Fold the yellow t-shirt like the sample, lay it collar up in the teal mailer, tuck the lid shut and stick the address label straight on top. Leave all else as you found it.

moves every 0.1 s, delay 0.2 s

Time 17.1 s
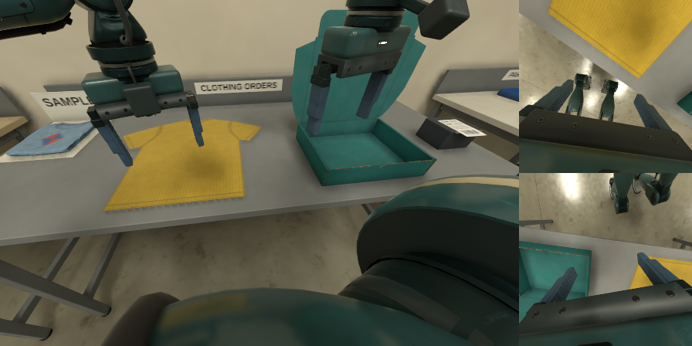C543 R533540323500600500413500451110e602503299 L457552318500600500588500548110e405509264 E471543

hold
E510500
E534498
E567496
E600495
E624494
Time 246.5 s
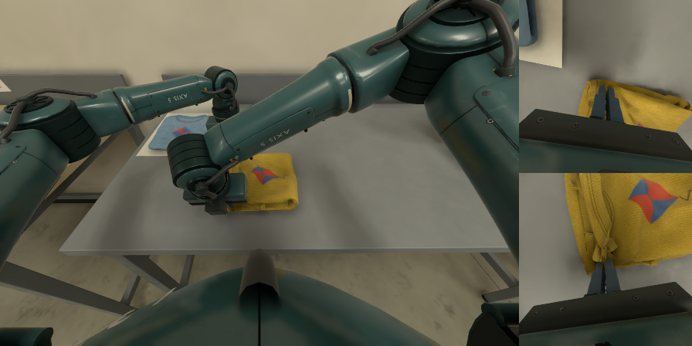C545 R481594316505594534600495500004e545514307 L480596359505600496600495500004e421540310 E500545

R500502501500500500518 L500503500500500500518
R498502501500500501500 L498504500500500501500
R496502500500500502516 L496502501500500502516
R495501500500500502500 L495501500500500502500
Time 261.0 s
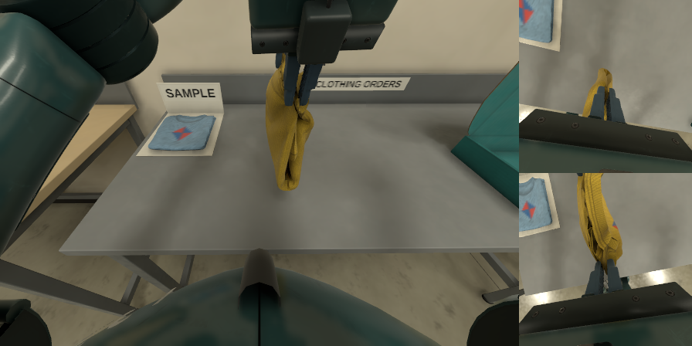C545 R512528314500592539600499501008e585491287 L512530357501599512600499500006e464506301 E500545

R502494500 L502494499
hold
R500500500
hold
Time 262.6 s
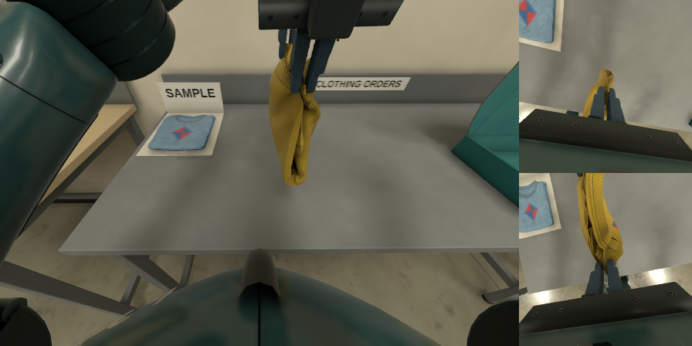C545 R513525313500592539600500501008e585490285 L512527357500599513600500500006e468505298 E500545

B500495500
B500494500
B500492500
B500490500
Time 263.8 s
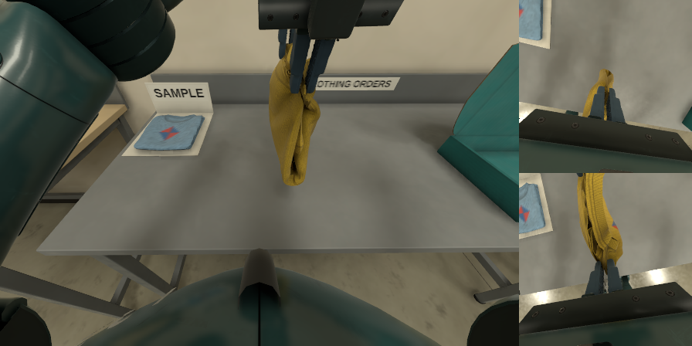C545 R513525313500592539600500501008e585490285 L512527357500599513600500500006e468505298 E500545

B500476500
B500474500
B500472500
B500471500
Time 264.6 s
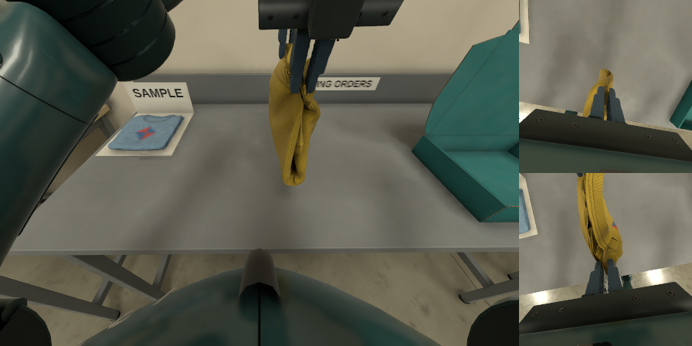C545 R513525313500592539600500501008e585490285 L512527357500599513600500500006e468505298 E500545

B500465500
B500464500
B500463500
B500462500
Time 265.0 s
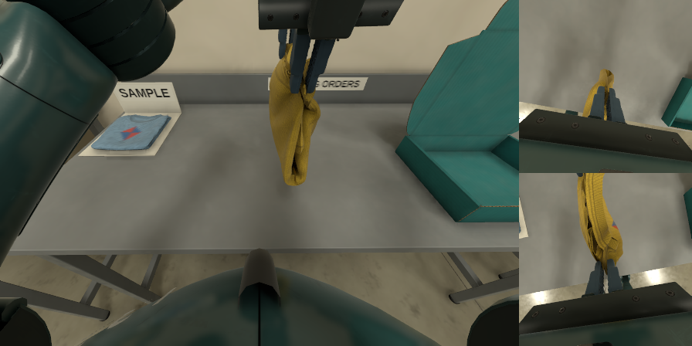C545 R513525313500592539600500501008e585490285 L512527357500599513600500500006e468505298 E500545

B500462500
B500461500
B500460500
B500459500
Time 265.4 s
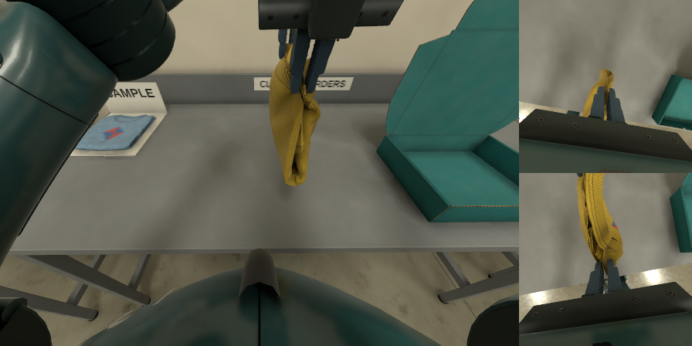C545 R513525313500592539600500501008e585490285 L512527357500599513600500500006e468505298 E500545

B500459500
B500459500
B500458500
B500458500
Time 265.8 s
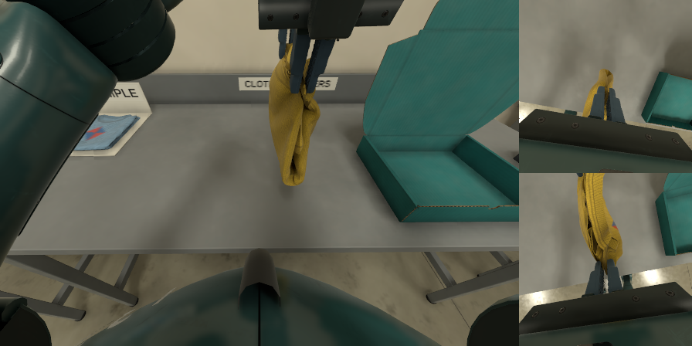C545 R513525313500592539600500501008e585490285 L512527357500599513600500500006e468505298 E500545

B500457500
B500457500
B500457500
B500458500
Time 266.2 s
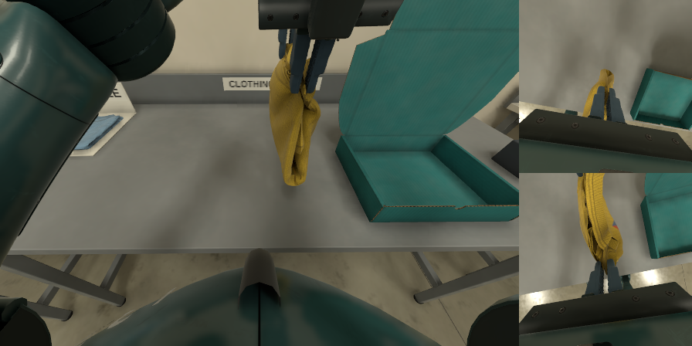C545 R513525313500592539600500501008e585490285 L512527357500599513600500500006e468505298 E500545

B500458500
B500457500
B500457500
B500458500
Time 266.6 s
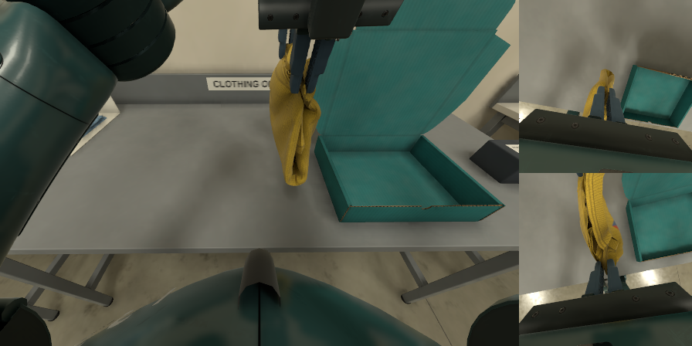C545 R513525313500592539600500501008e585490285 L512527357500599513600500500006e468505298 E500545

B500459500
B500459500
B500459500
B500459500
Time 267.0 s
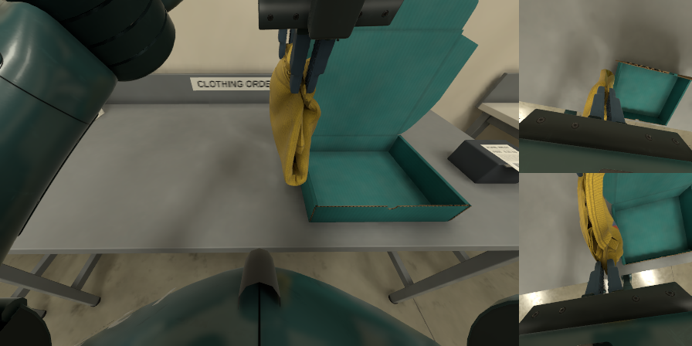C545 R513525313500592539600500501008e585490285 L512527357500599513600500500006e468505298 E500545

B500460500
B500461500
B500462500
B501463500
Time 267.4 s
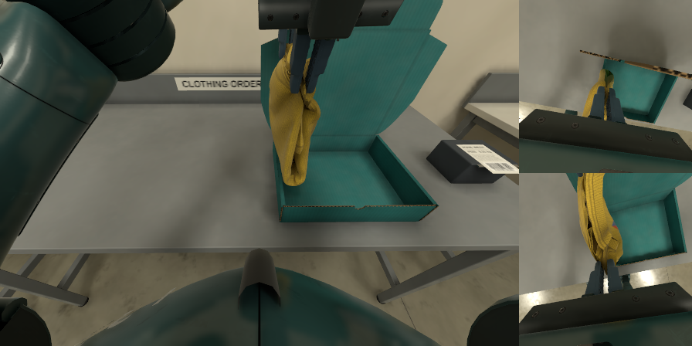C545 R513525313500592539600500501008e585490285 L512527357500599513600500500006e468505298 E500545

B501464500
B500465500
B499466500
B500467500
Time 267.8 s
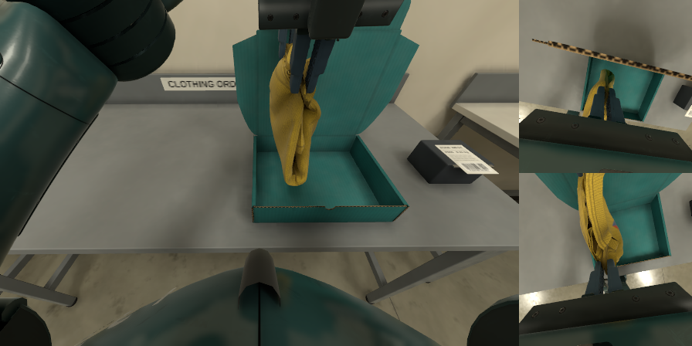C545 R513525313500592539600500501008e585490285 L512527357500599512600500500006e468505298 E500545

B500468500
B500469500
B500470500
B500472500
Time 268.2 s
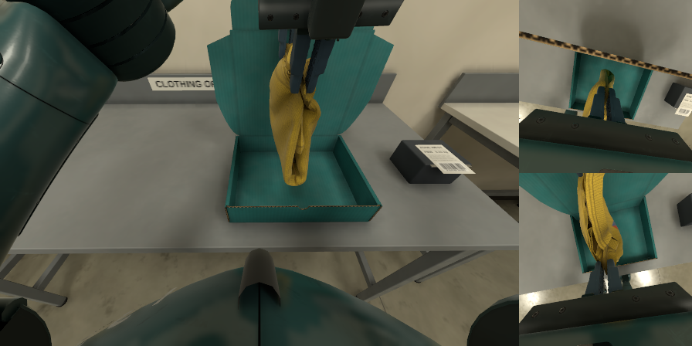C545 R513525313500592539600500501008e585490285 L512527357500599512600500500006e468505298 E500545

B500473500
B500475500
B500476500
B500478500
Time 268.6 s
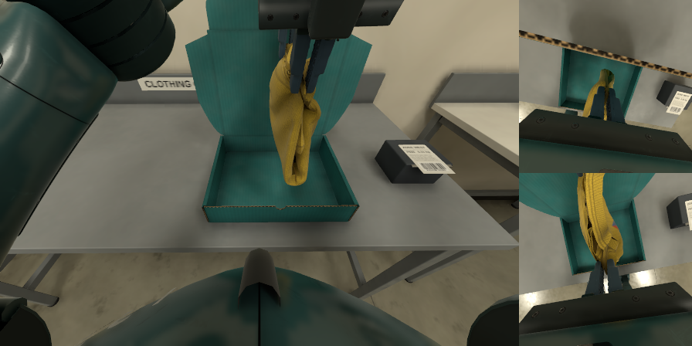C545 R513525313500592539600500501008e585490285 L512527357500599513600500500006e468505298 E500545

B500479500
B500481500
B500482500
B500484500
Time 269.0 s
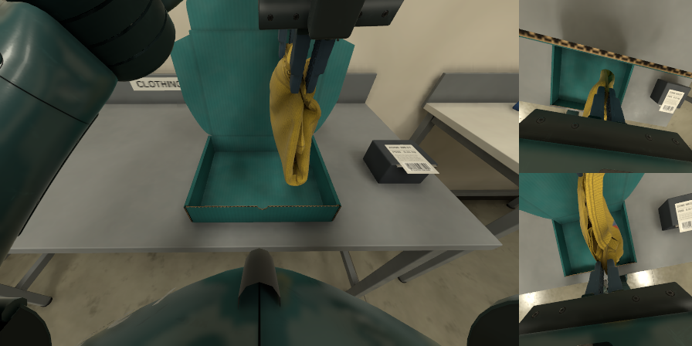C545 R513525313500592539600500501008e585490285 L512527357500599513600500500006e468505298 E500545

B500486500
B500487500
B500489500
B500491500
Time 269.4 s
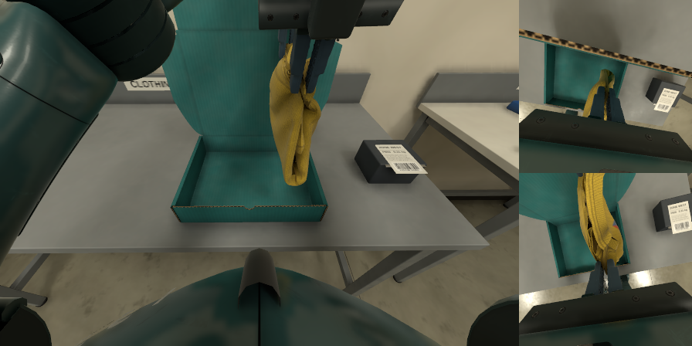C545 R513525313500592539600500501008e585490285 L512527357500599513600500500006e468505298 E500545

B500493500
B500494500
hold
B500498500
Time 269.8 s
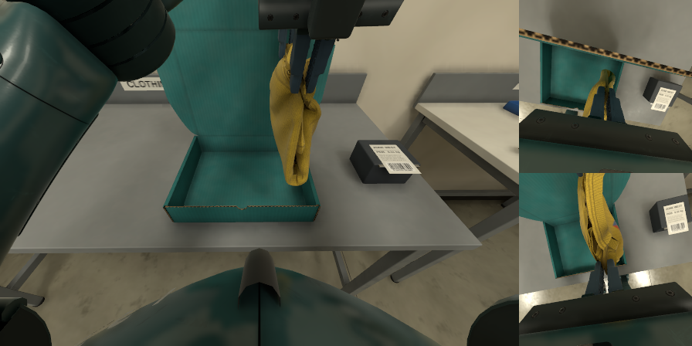C545 R513525313500592539600500501008e585490285 L512527357500599513600500500006e468505298 E500545

hold
hold
hold
hold
hold
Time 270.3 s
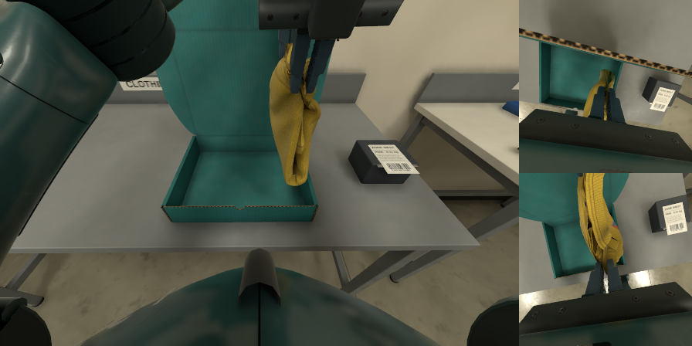C545 R513525313500592539600500501008e585490285 L512527357500599513600500500006e468505298 E500545

hold
hold
hold
hold
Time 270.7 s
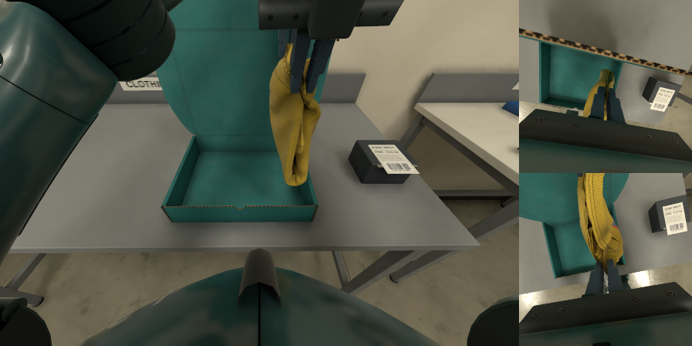C545 R513525313500592539600500501008e585490285 L512527357500599513600500500006e468505298 E500545

R501503501 L501503501
R502505502 L502505502
R502507503 L502507503
R502507503 L502508503
R503508503 L502509503
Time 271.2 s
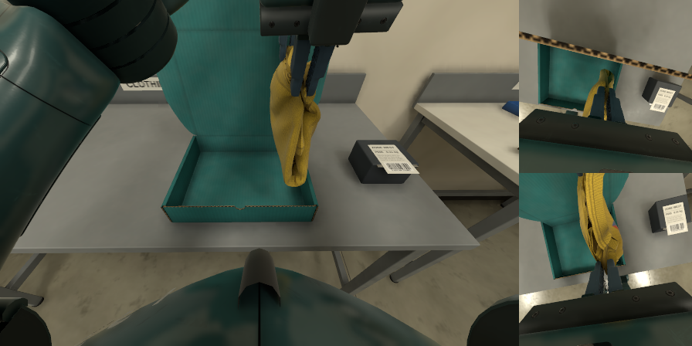C545 R514527314500592539600500501008e586491286 L513529357500599513600500500006e468506299 E500545

R503509503 L502509503
R503510502 L503510503
R502511502 L502511503
R502512503 L502512502
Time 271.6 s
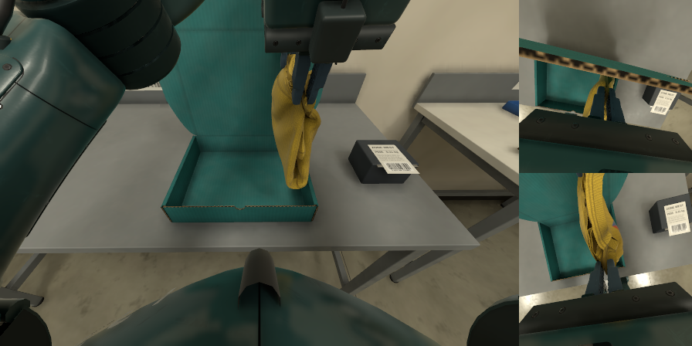C545 R515531315500592539600500500008e587493287 L514533359500599513600500500006e468508300 E500545

R502512503 L502512502
R502512501 L502513501
R502514500 L501514501
R501516501 L500515501
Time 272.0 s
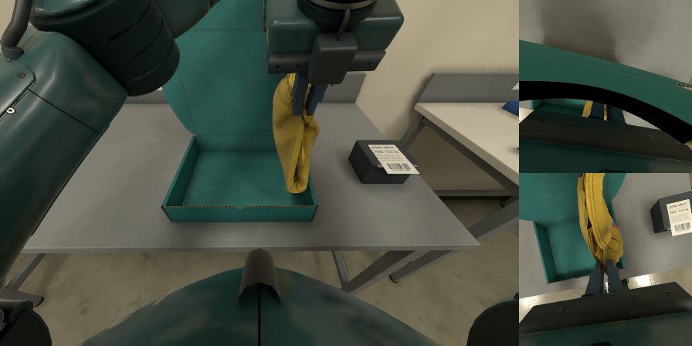C545 R516536316500592539600500500008e589495288 L515538359500599513600500500006e466510302 E500545

R501517501 L501516501
R501517500 L501517500
R501517500 L501518500
R501516500 L500517500
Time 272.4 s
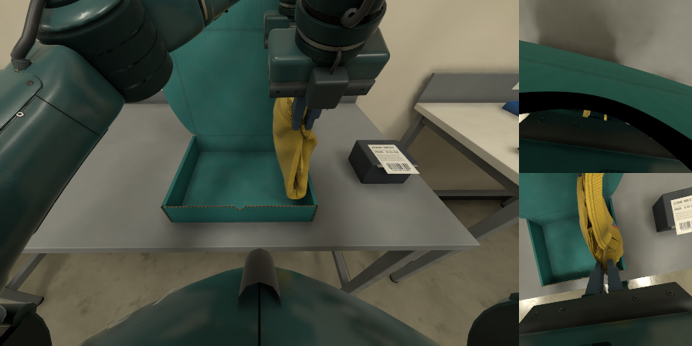C545 R516543316500592539600500500008e590497289 L515545359500599512600500500006e462513305 E500545

R500516500 L499516500
R498514500 L497513500500500499500
R494513500500500499500 L494512501500500497500
R489511500500500498500 L488511500500500497500
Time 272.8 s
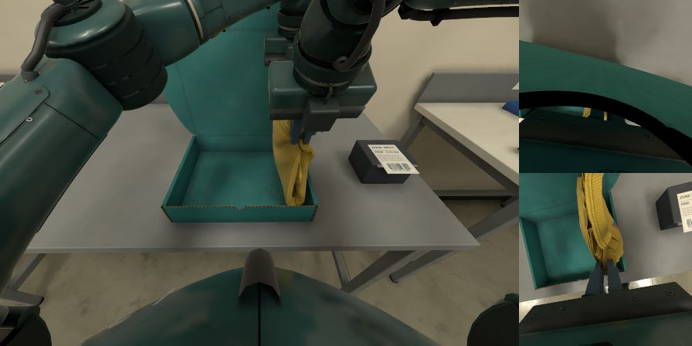C545 R516550316500592539600500500008e590500291 L515552360500599512600500500006e458516307 E500545

R484510500500500497500 L483510500500500497500
R481510500500500497500e476494507 L480509500500500497500
R480510499500500498500 L481509500500500496500
R481510499501500498500 L482510499499500497500
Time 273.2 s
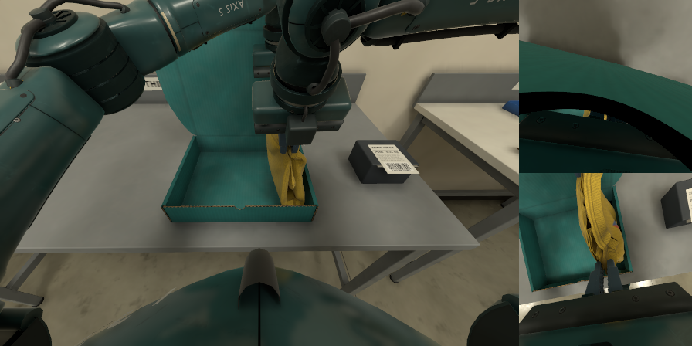C545 R510554317504592539600496500008e582499295 L509556360505599513600495500006e447519309 E500545

R483511500 L483511500499500497500
R483511500500500499500 L483510500500500497500
R483510500499500499500 L483510500500500497500
R483510500500499498500 L483510500
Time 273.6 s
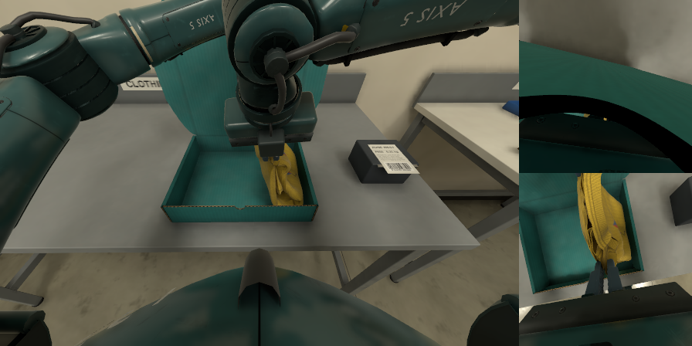C545 R503559316506592539600493500008e572498298 L501560359510599512600490501006e436522310 E500545

R484511500500499498500 L484511500500501498500
R484511499 L484512500500500497500
R484511500500500499500 L484511500500500497500
R485512500500500499500 L485511500500500498500
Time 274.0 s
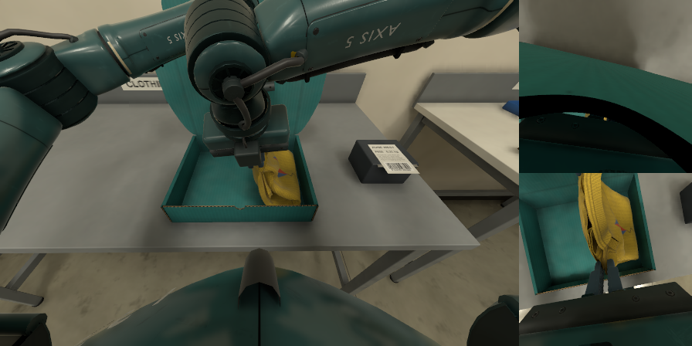C545 R496563316508592538600491501008e564500300 L495565359513598512599487500006e427526310 E500545

R486513500500500499500 L487512500500500498500
R487513500500500499500 L487513500500500498500
R487513499500500499500 L487513500500500498500
R488513499500500499500 L487514500
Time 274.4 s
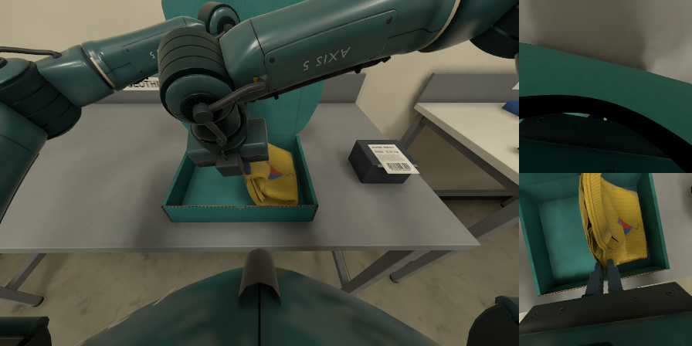C545 R490568317510592538599489500008e556502302 L489570359516598512599484500006e420530309 E500545

R488513500 L488514500500500499500
R489514500500500499500 L489514500500500498500
R490514500 L490513500
R490513500 L490513500500500499500
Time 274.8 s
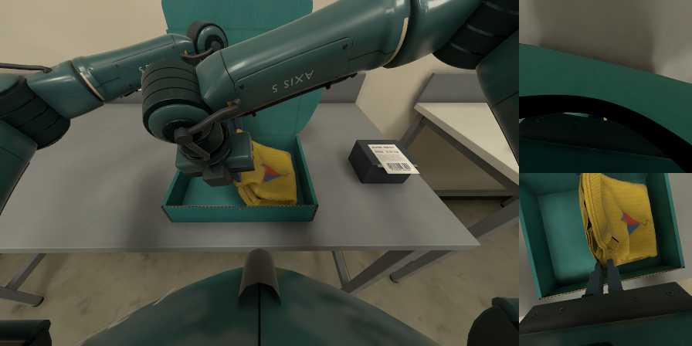C545 R485574316512592538599487500008e549504303 L484576359519597512598481500006e414533308 E500545

R491513500500500500500 L492513500500500499500
R492513500499500499500 L492513500
R493512499 L493512500500500499500
R494511500 L494512500
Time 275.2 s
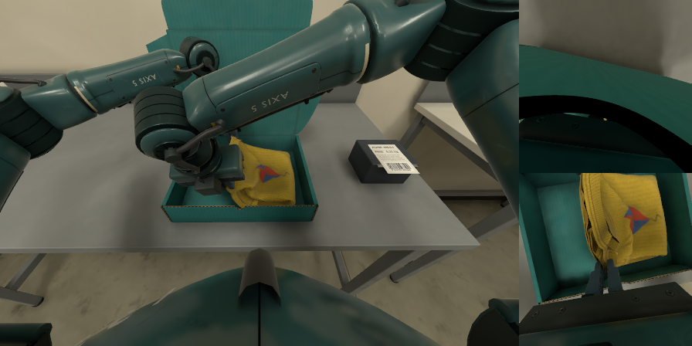C545 R481580317513592538599486500008e544507304 L480581359520597513598480500006e410536306 E500545

R495512500 L494512500
R495511500 L495511500
R495511500 L495511500
R495510500 L496510500
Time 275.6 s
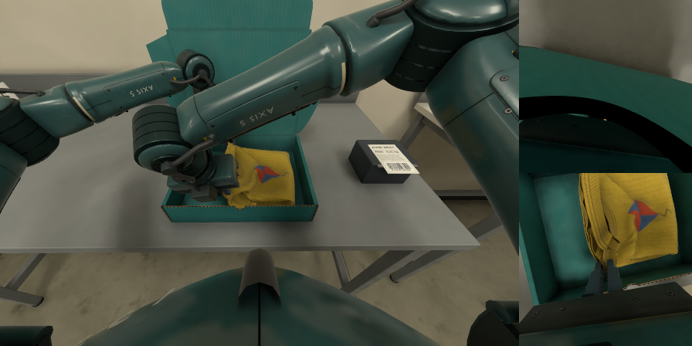C545 R479585316513592537599486500008e541510305 L477586359520597512598479500006e408539305 E500545

R496509500 L496510501
R497509500 L497509501
R497509500 L497508500
R497507500 L498507500
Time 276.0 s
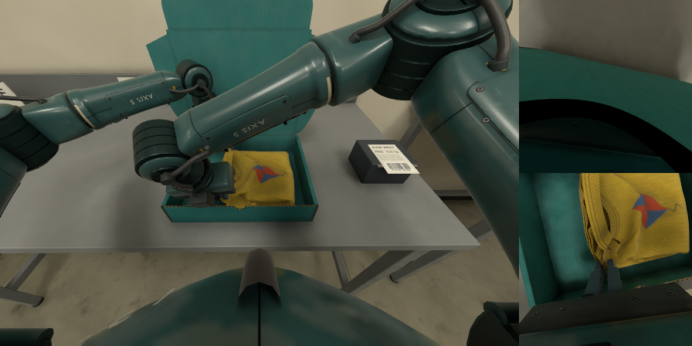C545 R477589317513592537599486500008e539512305 L476590360520597513598479500006e406541305 E500545

R498506499 L498507500
hold
R500502500
hold
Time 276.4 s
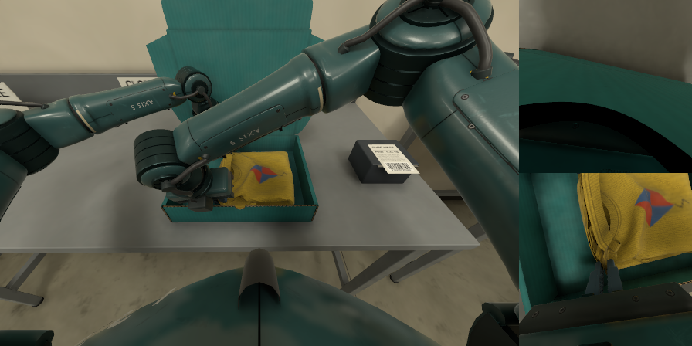C545 R476591316513592537599486500008e537514305 L475593360520597513598479500006e406542304 E500545

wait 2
R499502500 L499503500500500501500
R499504500500500500504 L498505500500500502504
R499506500500500501500 L498506500500500503500
R499505500500500502511 L499505500500500504512
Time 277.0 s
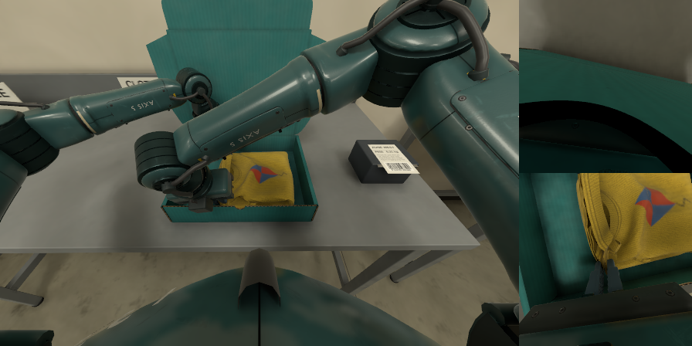C545 R476592316513592537599486500011e537514306 L475594359519597512598481500010e406543305 E500545

R498504500500500502500 L498504500500500505500
R497502500500500502512 L497502500500500505515
R495501500500500503500 L495501500500500505500
R494501499500500503505 L494501500500500505506
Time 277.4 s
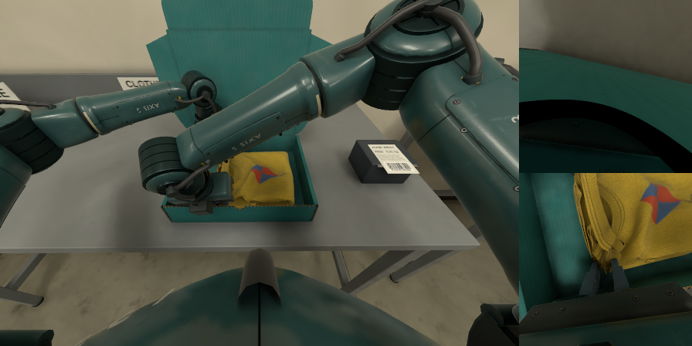C545 R475594316511592537599489500030e537515306 L474595359513598512599487500030e408542305 E500545

R494501500500500503500 L494500500500500504500
R494500500 L494500500
R496500500500500501500 L496500500500500501500
L498501500
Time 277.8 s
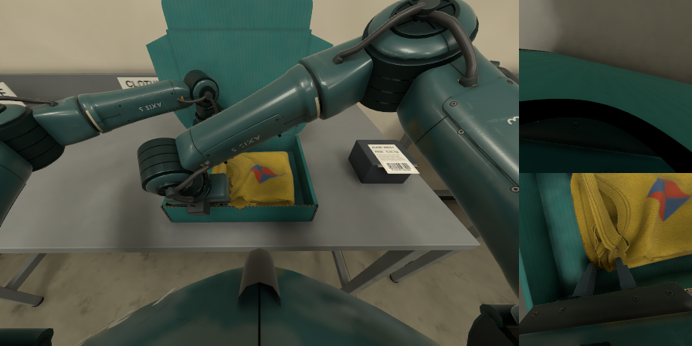C545 R473594316507592537600492500035e537516306 L471595359508599512600492500036e408541306 E500545

hold
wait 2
R499499501500500501500 L499499500500500501500
R497499501 L498499499
R496499501500500502500 L497498499500500502500
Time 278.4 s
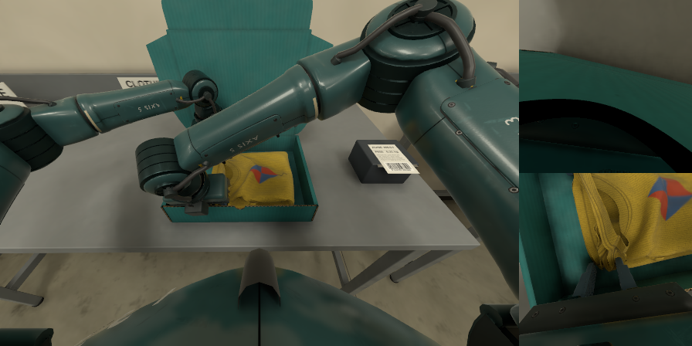C545 R472594316507592537600493500035e537516306 L471595359507599512600493500036e408541306 E500545

R496499500 L496498499500500502500
R496498501500500502500 L496498499500500502500
R495498500500500502500 L495498499500500502497
R493498500500500503500 L493498500500500502497
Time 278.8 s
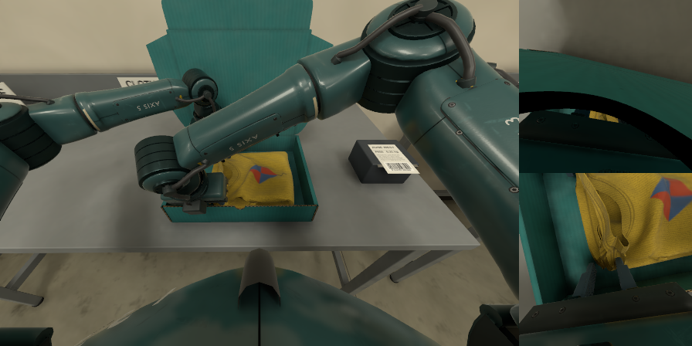C545 R470593317504593538600495500035e536516306 L469595359504599512600496500036e408540305 E500545

R491499500500499503497 L492499500500500503497
R490499500 L491499500
R490499500500500502497e494498498 L490499500500500502496
R489498500500500503500 L488498500500500502500
